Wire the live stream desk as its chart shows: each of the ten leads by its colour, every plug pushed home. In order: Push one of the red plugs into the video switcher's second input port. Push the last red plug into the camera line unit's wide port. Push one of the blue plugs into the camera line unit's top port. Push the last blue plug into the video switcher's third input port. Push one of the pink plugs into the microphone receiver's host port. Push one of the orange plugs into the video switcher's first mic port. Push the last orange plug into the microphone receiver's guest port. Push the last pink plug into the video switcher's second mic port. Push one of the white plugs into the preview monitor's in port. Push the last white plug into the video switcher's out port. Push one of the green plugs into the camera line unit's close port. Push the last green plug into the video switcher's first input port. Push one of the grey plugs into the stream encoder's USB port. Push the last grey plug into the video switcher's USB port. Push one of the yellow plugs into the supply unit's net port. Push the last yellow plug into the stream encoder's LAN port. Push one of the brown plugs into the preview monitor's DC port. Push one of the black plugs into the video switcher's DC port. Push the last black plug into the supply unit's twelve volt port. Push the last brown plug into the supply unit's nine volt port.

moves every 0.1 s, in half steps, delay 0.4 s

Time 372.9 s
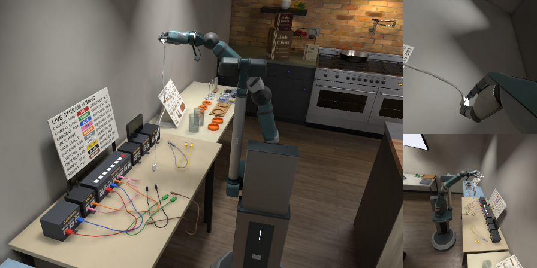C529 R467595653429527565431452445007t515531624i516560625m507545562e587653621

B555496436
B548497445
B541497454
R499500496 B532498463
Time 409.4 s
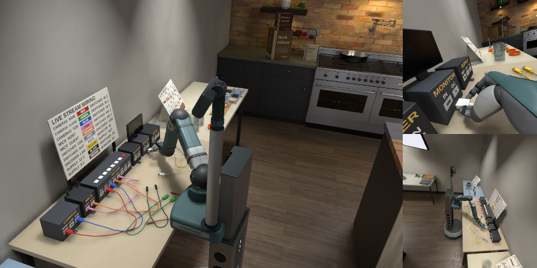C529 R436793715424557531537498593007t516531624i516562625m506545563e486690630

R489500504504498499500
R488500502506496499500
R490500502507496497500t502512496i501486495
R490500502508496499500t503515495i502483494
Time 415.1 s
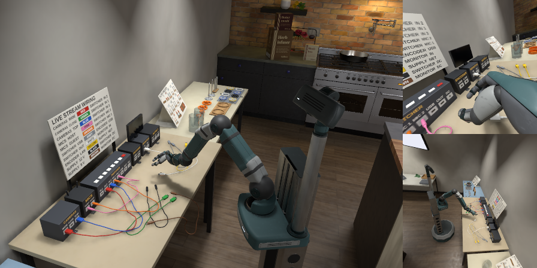C529 R449773646415552496495499600016t515525624i515569625m506543574e536678587

hold
hold
hold
hold
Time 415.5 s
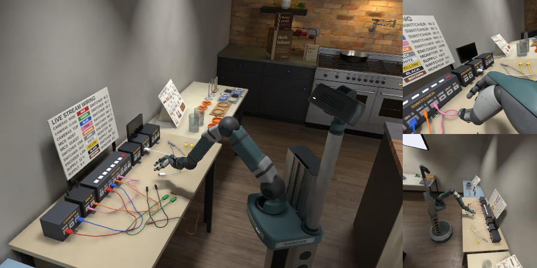C529 R452773636415552490487499599016t515525624i515569625m506543574e545678583

hold
hold
hold
R518512519500504502500t500497500i500503500
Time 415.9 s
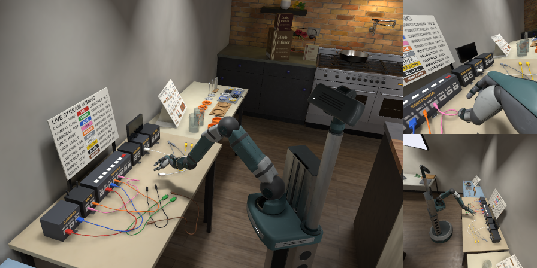C529 R452773637416553490488499599016t515525624i515569625m506543574e545678583

R538526540499510504500i500504500
R563540564498518509500t500497500
R578552581498522511500
R581558587500524510500
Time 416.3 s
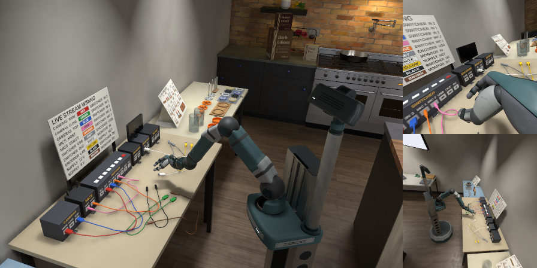C529 R452773637415552490488499599016t515525624i515569625m506543574e545678583

R576558579500522508500
R553548553501514506500
R530536529500508502500
R512520512
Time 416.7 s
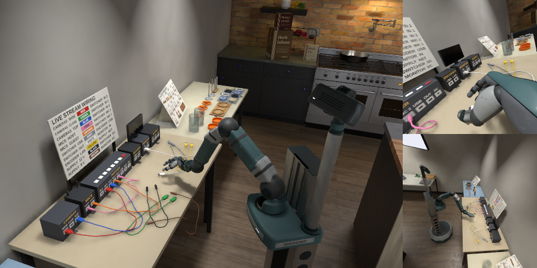C529 R466782651412547501502500600021t515522624i515572625m506543574e546683591

R505508505
hold
hold
R505488503
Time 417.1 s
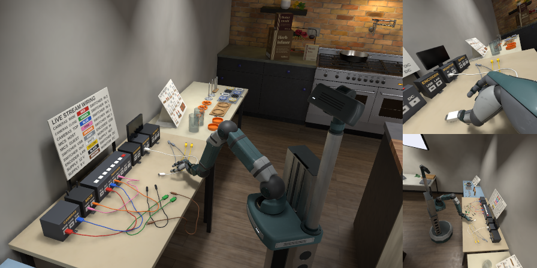C529 R475792661411544509511501599021t515522624i515573625m506543574e546691600

R514478510500504500500
R541472525500508500500
R567472540500514500500
R585476553500518500500
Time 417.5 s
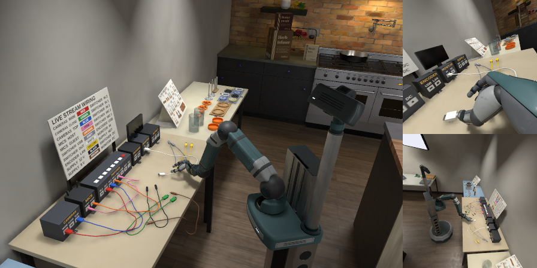C529 R475792661411544510511500599021t515522624i515573625m506543574e546692601

R597480559500520500500
R603480562500522500500
R606480566500522500500
R604482566500522498500
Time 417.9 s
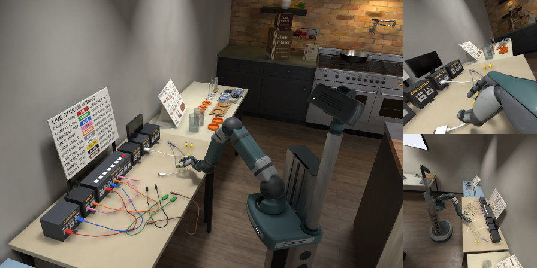C529 R486786668412544516518500598021t515522624i515573625m506543574e551687601

R604482564500522498500
R605480564500522500500
R606480566500522500500
R606480566500522498500
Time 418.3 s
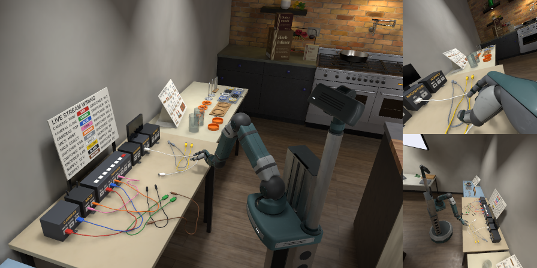C529 R508782682415544530534501594021t515522624i515573625m506543574e562683605

R605480564502520498500
R605482564502520500500
R601482562500520500500
R580486548498516500500
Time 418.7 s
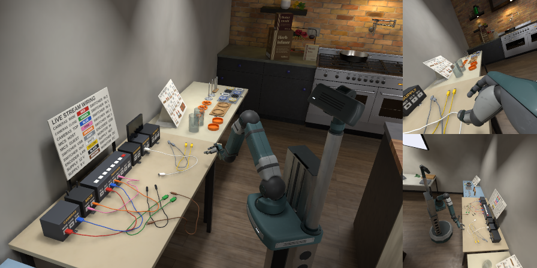C529 R530778696422545543548501588021t515522624i515573625m506543574e572680608

R557490532500510500500
R532496516
R514498508500502498500
hold
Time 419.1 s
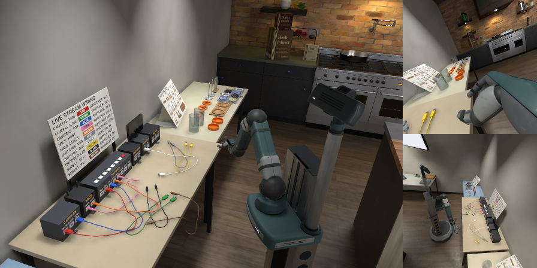C529 R551774710429545554560500580021t515522624i515573625m506543574e582679610

hold
hold
B500500506
B500500517
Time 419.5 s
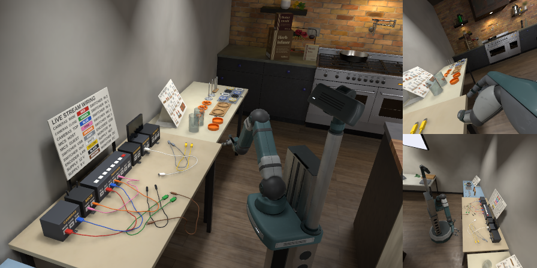C529 R556773713431546556563500578021t515522624i515573625m506543574e585679611

B500500530
R498500498 B500500542
R498500498 B500500552
B500500561
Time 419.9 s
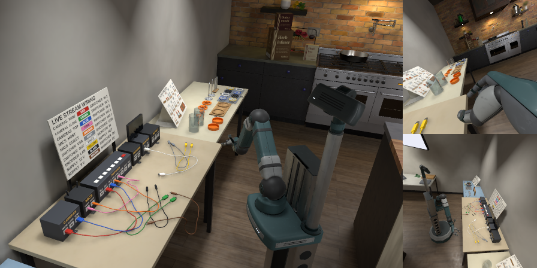C529 R555773712430546555562500578021t515522624i515573625m506543574e585679611

B500500568
R498500498 B501500573
B501500576
B501500578
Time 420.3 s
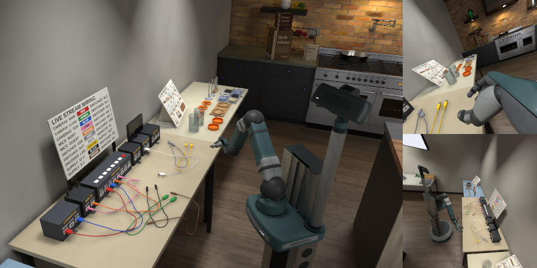C529 R533773703423546545551500586021t515522624i515573625m506543574e578679607

B501500576
B501500573
B501500568
R500500500 B501500560
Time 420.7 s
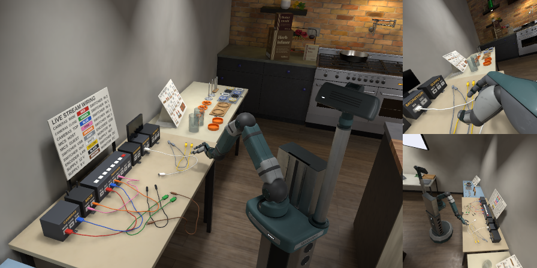C529 R501773682415546527530500595021t515522624i515573625m506543574e567679598

B501500552
R500500500 B501500542
B501500530
R500500502 B501500518
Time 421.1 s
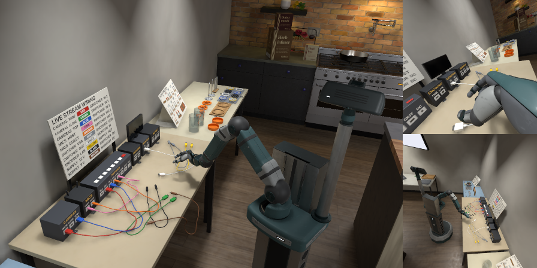C529 R476773655411546508510500600021t515522624i515573625m506543574e557679587

B499500508
R502500502 B490499510
B477499520
R502498502 B463499528
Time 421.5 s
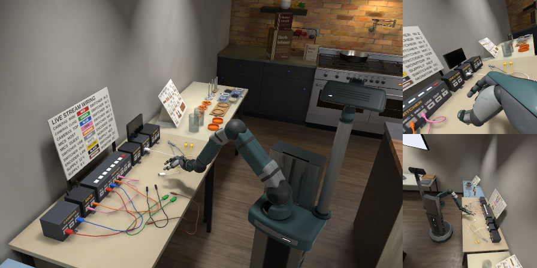C529 R465773639411546498498500600021t515522624i515573625m506543574e553679580

B452499534
B444498544
R500500498 B441498550
B442498550
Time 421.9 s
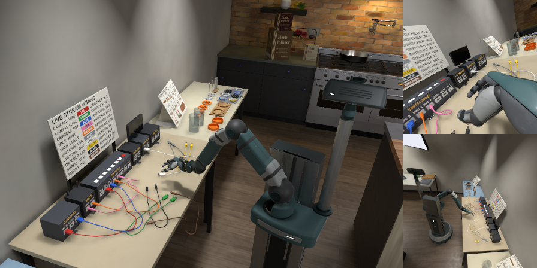C529 R464773635411546493492500600021t515522624i515573625m506543574e554679580

B448498546
R498500498 B456499539
B467500527
B482500515
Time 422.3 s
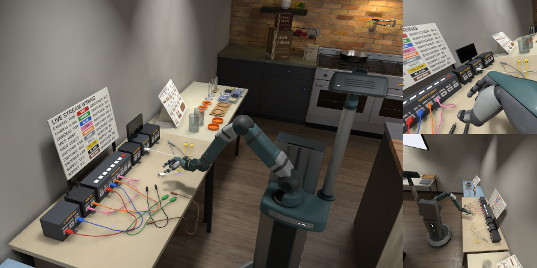C529 R466773633413546480477500597021t515522624i515573625m506543574e563679592

R500500498
hold
R500500500
hold
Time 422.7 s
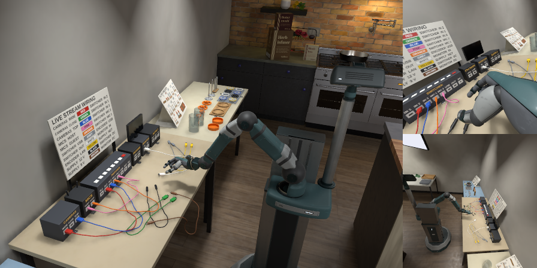C529 R468773632416546471467500594021t515522624i515573625m506543574e569679602

hold
hold
hold
hold
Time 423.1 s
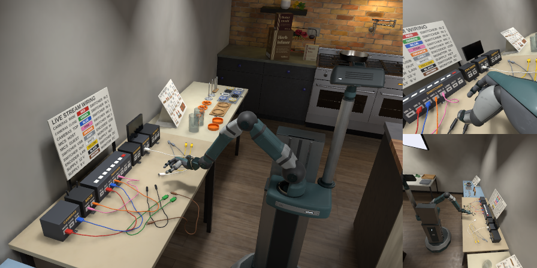C529 R468773632416546471467500594021t515522624i515573625m506543574e569679603

R507510525500504500500
R514524552500508498500
R520538586502514498500
R526550609502518498500
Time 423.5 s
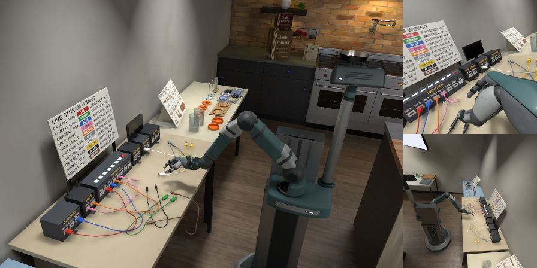C529 R468773632416546470467500594021t515522624i515573625m506543574e569679603

R528556615502518498500
R526554605502516498500
R520546574500512498500
R512536541
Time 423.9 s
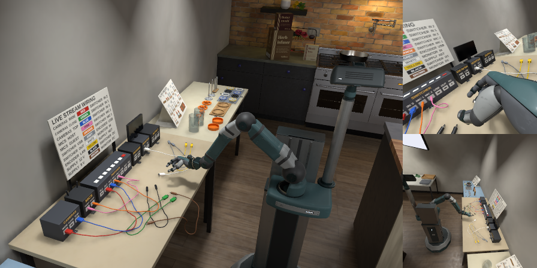C529 R471779645415547477474500597021t515522624i515573625m506543574e568683607

R507520517
hold
R503500504500500500500
hold
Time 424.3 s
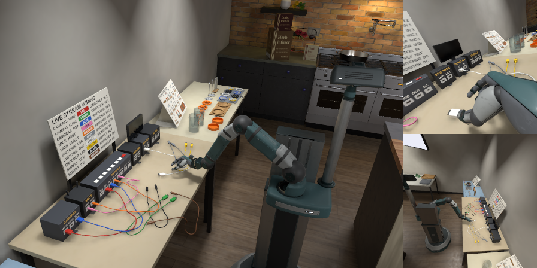C529 R475790664414548486484500599021t515522624i515573625m506543574e566692618

hold
hold
R473512495500496500500
R445526488500494500500
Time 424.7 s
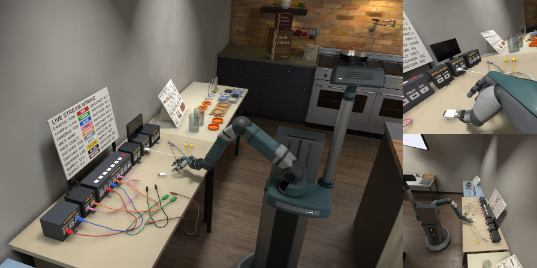C529 R475792665414548487485500599021t515522624i515573625m506543574e566694619

R430538487500492500500
R435542488500492498500
R458536492
R483526497
hold
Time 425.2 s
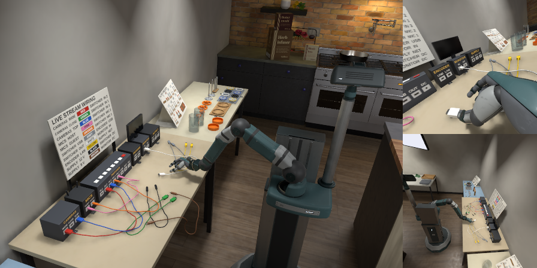C529 R470794664414549485483500598021t515522624i515573625m506543574e563698619

R500502500
hold
hold
Rt500505500i500496500
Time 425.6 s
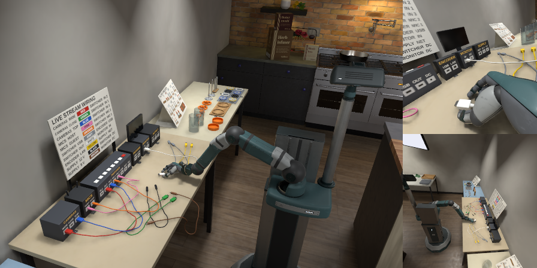C529 R460802662415549481479501598021t515522624i515573625m506543574e558708618

hold
Ri500496500
Rt500504500i500496500
Ri500496500
Rt499503500i499496500
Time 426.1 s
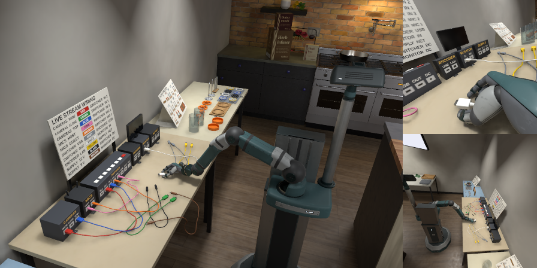C529 R460803662415549481479501598019t516523624i515571625m506543574e558709619

Rt500503500i500496500
Rt499504500i500495500
hold
Rt500499500i500499500
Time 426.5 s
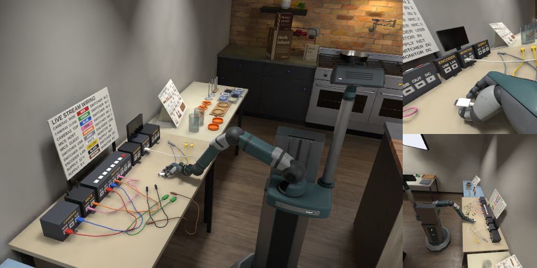C529 R460803662415549481479501598012t516528624i516566625m506543574e558709619

Rt500509497i501490497m500500499
Rt501519494i503481493m500500497
Rt501516495i502485495
Rt501512497i502489497m500500497
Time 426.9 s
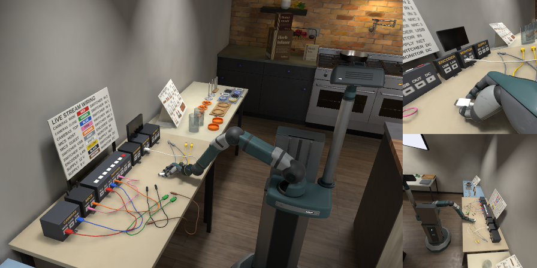C529 R460803662415549482479500598008t516530625i515564626m506543574e558709619

Rm500500497
Rm500500497
Rm500500497
hold
R500498500m500500497
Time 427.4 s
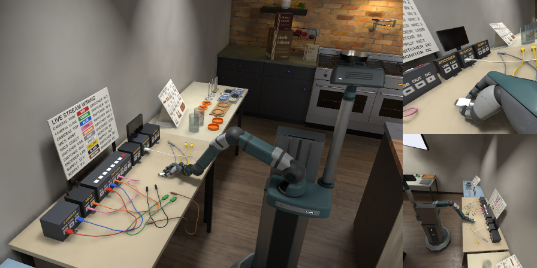C529 R460803662415549481479501598006t516531624i515562625m506543571e558709619

R500488500
R500472500
R498450500m500500497
R495432497
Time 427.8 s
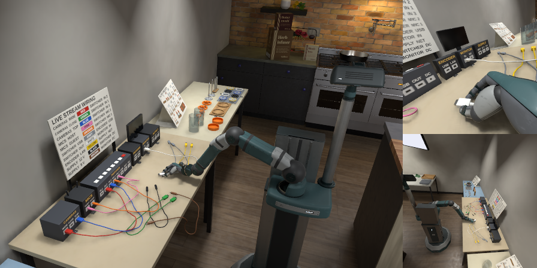C529 R460803662415549481479501598006t516531624i516562625m506544568e558709619

R486414488502498500500
R474400480502494500500t501511497m500501499
R460396473500494500500
R453402466500492500500
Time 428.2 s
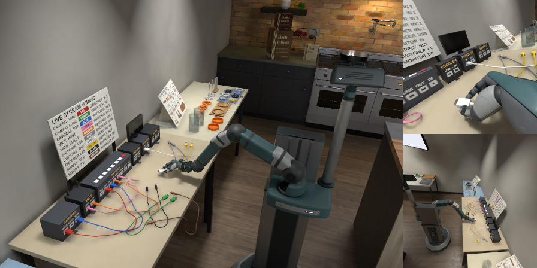C529 R460795662415549481479500598006t516531624i516562625m507544565e560704618

R455428468500492498500t501512496i502487495
R465456474500494498500
R481480485
Rt501512497i501489497
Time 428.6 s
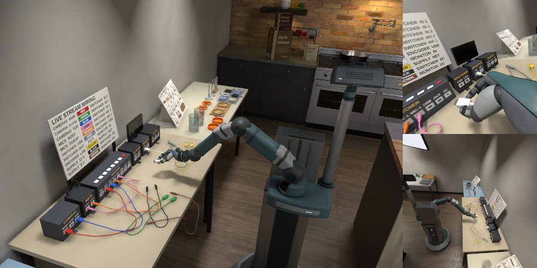C529 R453774657416549478475500597007t516531624i516562625m507544563e564692613

hold
hold
hold
hold
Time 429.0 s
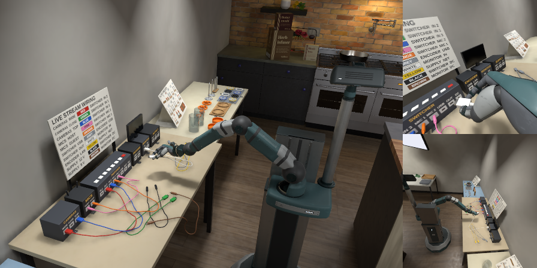C529 R447766653417550475472500596007t516531624i516562625m507545563e564689609

hold
B503500500
B512500500
B526500499
B540500498
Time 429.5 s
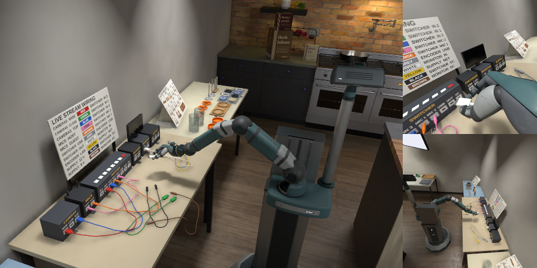C529 R447766653417550475472500596007t516532624i515563625m507545563e564689609

B551500498
B557500499
B559500499
B557500499
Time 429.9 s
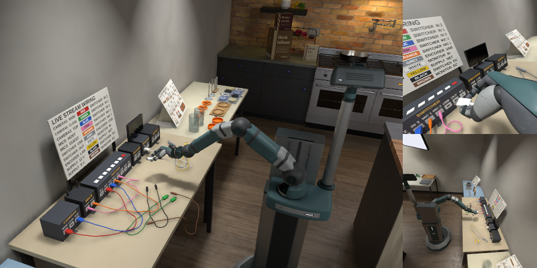C529 R445766645417550475471501596007t516532624i515563625m507545563e563689604

B552500500
B542500500
B529500500
B514500500
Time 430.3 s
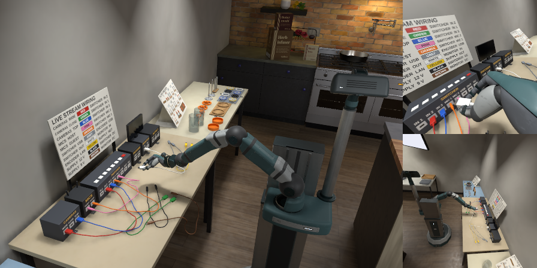C529 R437766622417550475472500596007t516532624i515563625m507545563e555689582

B505500498
B506500492
B512500483
B519499473
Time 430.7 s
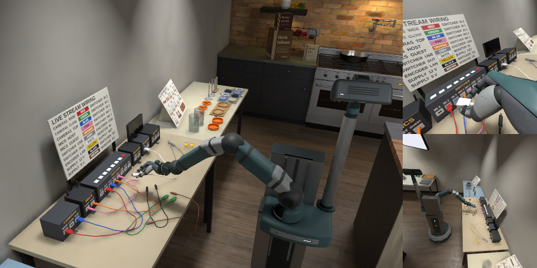C529 R432766607417550475472500596007t516532624i515563625m507545563e549689564

R500500500 B525499463
B530498455
R500500500 B535498448
R500500500 B540498442
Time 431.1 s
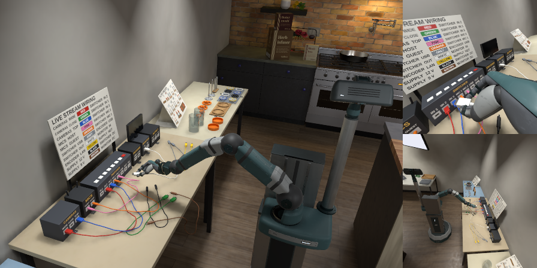C529 R433766610416550478475500597007t516532624i515563625m507545563e549689563

R500500500 B544497436
B548497430
R500500502 B551496427
B552496423
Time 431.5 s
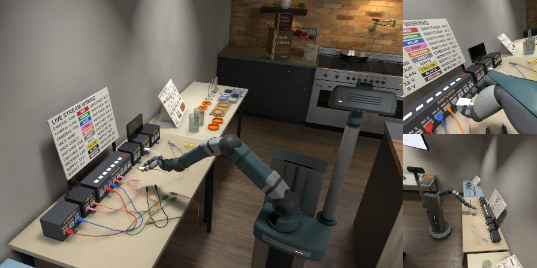C529 R439766624414550491489500599007t516532624i515563625m507545563e546689560

B554496421
B556496420
R500500500 B556495418
B555495419
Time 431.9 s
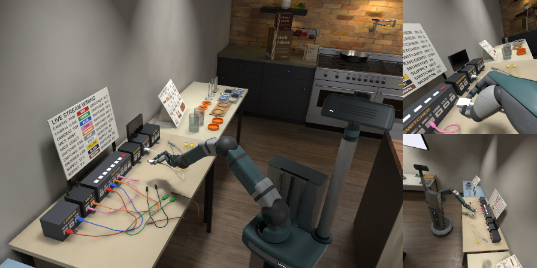C529 R451766642414550510511500599007t516532624i515563625m507545563e542689556

B554496423
R500500500 B553496426
B550496427
B547496431
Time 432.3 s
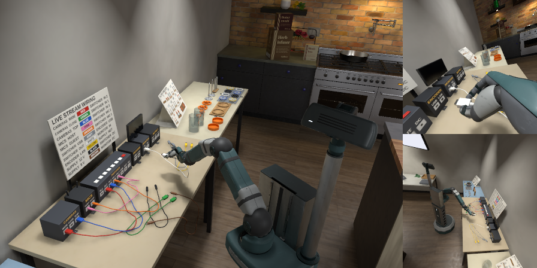C529 R469766659419550531536500593007t516532624i515563625m507545563e536689554

B543497438
R500500500 B540497444
B535498451
B529498458
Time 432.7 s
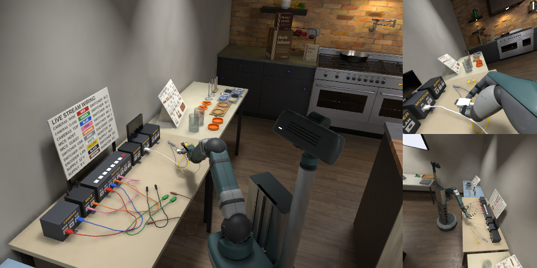C529 R488765670428550548556500583007t516532624i515563625m507545563e530689552

R500500500 B524498466
R500500500 B518499474
B512499483
R498500500 B506499491
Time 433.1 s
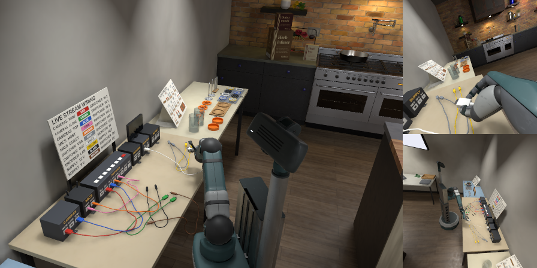C529 R503766675437550559569500573007t516532624i515563625m507545563e525689551

R500500500
hold
hold
R477504494500496500500 B500500500
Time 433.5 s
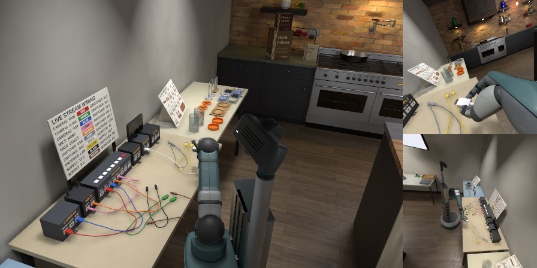C529 R509766676441550564574500568007t516532624i515563625m507545563e522689552

R447510488498492498500
R413516482495486497500
R390520476495482497500
R377524472495480497500
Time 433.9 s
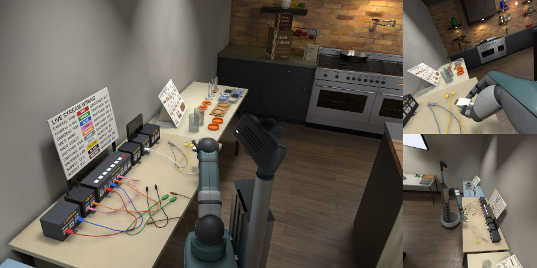C529 R508766676441550563573500568007t516532624i515563625m507545563e522689552

R372524471497480496500t500510497i502487496
R371524473497478496500
R371524473495478497500
R371524471495478497500t500512496
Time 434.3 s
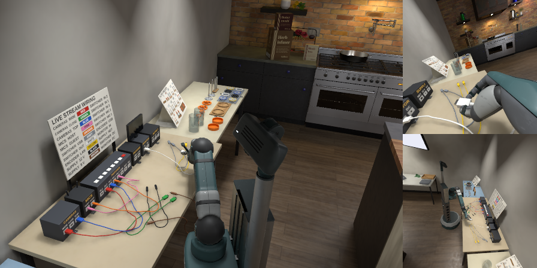C529 R488770671435553555565501576007t516532624i515563625m507545563e515689551

R370524469495478497500
R372524471497480496500t501513496
R372524471497480494500t502515495i503484494
R377526474497480494500t502518494i503481493
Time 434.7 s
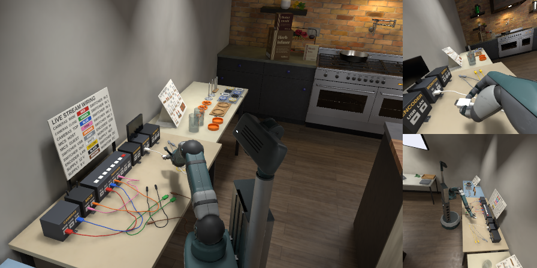C529 R461775665429556543553502585007t515531624i515562625m507545563e505692551

R386530477497482496500t502520493i504479492
R414540484498488498500t502523492i504477491
R444550492500492500500t503525490i505475489
R467546500500496500500
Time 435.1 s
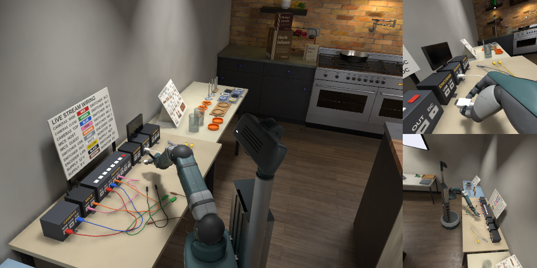C529 R433781659426560530539502592007t515532624i516562625m507545563e493698551

R482534503500498500500t503523492i504478491
R492518501t502516495i503484494m500501499
Rt501511497i502489497
hold
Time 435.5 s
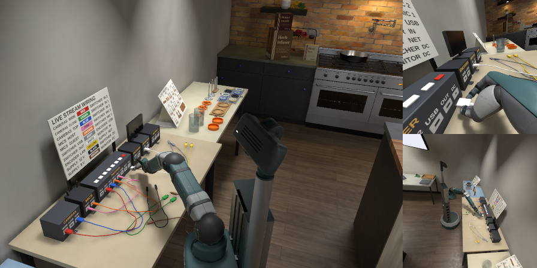C529 R417790656425562523531503595006t515532624i515561625m507545563e485709551

hold
hold
hold
R494498503
